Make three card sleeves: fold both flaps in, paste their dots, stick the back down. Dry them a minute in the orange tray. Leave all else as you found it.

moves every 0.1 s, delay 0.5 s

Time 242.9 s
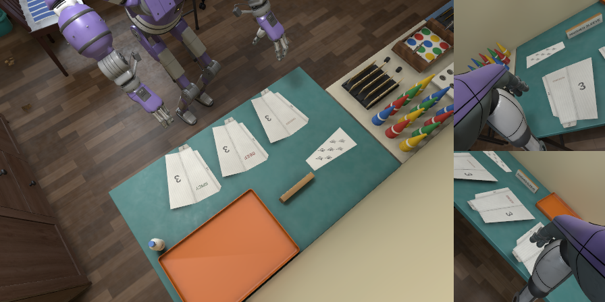C570 R435716368500600500580500440096t515488623i521606624m504606625r487607622e376623425 L536701426500600500420500560096t515512623i521394624m504394625r487393622e555665505

hold
Lt507496501i500497499m500499500
Lt537473501i501491496m500491499r500496499
Lt558443487i503475486m500478495r498487495
Lt551418467i505470479m500461483r496472485
Lt511411453i505470475m500464479r496469480
Lt486437463i503484484r497478484
Li501495494m501491491r499491492
Lt488491496i499501501m500499499
Lt495505505i493523517m500526518r500509507
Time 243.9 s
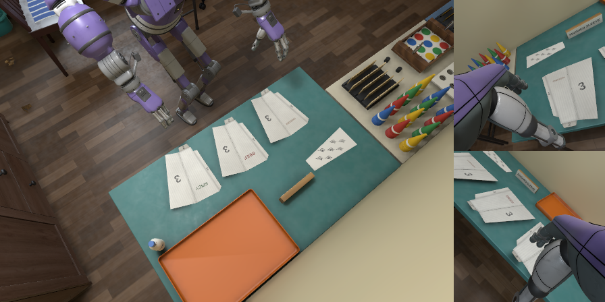C570 R435716368500600500580500440096t515488623i521606624m504606625r487607622e376623425 L536701426500600500420500560083t564476620i523379617m504378623r487385619e555665505

Lt492520511i491556525m499573519r502555520
Lt483535511i493578518m501600485r506593496
Lt471544501i497561505m502578455r506586462
Lt471538494m502537456r503548448
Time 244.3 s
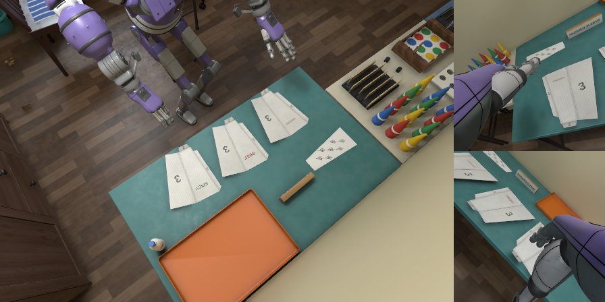C570 R435716368500600500580500440096t515488623i521606624m504606625r487607622e376623425 L536701426500600500420500560031t562400576i526361603m504348603r483358601e555665505

Lt481524494r500512469
Lt491510497i500502500m501502493r501502491
Lt494503497m500500496r501500495
Rt507504501i500503499m500501500 Lt498501498i500502499m500500497
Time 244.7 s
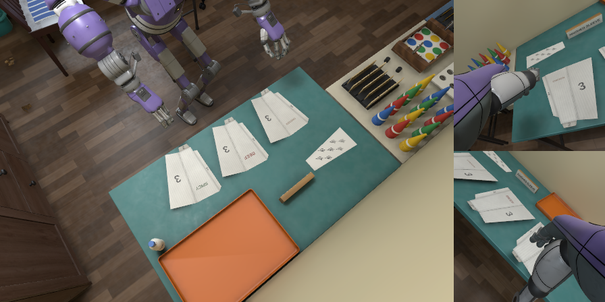C570 R435716368500600500580500440096t515488623i521606624m504606625r487607622e376623425 L536701426500600500420500560000t547423588i517430629m504438611r489433613e555665505

Rt537527501i501509496m500509499r500504499 Lt498501497
Rt558557487i503525486m500522495r499513495 Lt498501498i500501500r500500499
Rt551582467i505531479m500539482r497528485
Rt512589453i505530475m500536479r495531480
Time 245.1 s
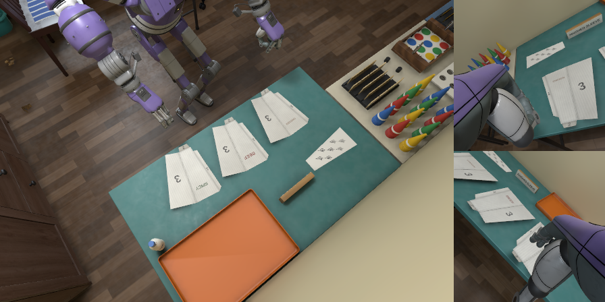C570 R435716368500600500580500440096t515488623i521606624m504606625r487607622e376623425 L536701426500600500420500560000t524455583i517450625m506457577r490460570e555665505

Rt487563463i503515485
Rt479533481i501504496m501508493r498509492
Rt486510496i499499502m501499501
Rt494495506i493476518m500478514r501488509
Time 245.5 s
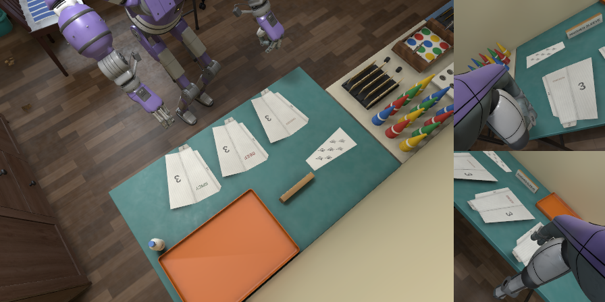C570 R435716368500600500580500440083t563524620i523621617m504622623r487615619e376623425 L536701426500600500420500560000t521456580i517452625m506457575r490460566e555665505

Rt492479512i490442527m499425517r503448520
Rt484465511i492420521m501400482r506409497
Rt472456501i498434507m502420456r506414459
Rt472463493i500464498m503464455r504451450
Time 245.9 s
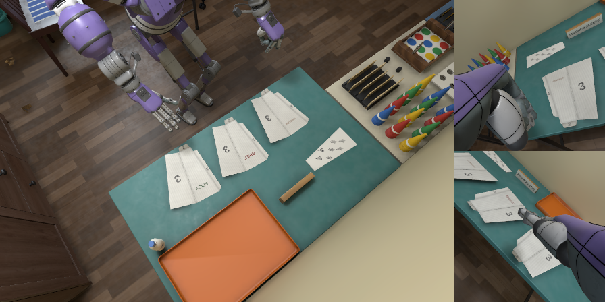C570 R435716368500600500580500440031t562600576i526640601m504652604r483642601e376623425 L536701426500600500420500560000t521456580i517452624m506457575r490460566e555665505

Rt481476494
Rt492490497m500499494r501499491
Rt497497499i501497499m500500498r500500494
R501500500t498498499i501497499r500500496
